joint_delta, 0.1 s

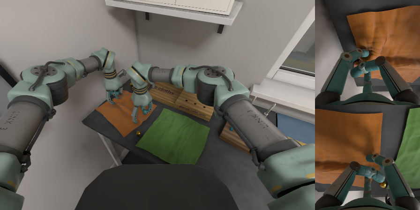R joints 85 -4 -103 58 -116 92 10, 557 66 17, 1 0 -100, -90 -44 -1, 47, tips 0 29 102, 4 2 144, -53 31 149. L joints 87 16 -109 40 -103 89 -97, 661 216 19, 0 0 -100, -6 -100 0, 28, tips 0 -28 102, 4 -2 144, -29 -16 151. Torso joints 292. Base. Head -1 47. Camera 104 1 566, 68 -1 -74, -1 -100 0

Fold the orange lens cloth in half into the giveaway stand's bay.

R499499498496497498500481i500500500m518490501 L495500504499501490501488t500500500i500500500m516509496 B500500500
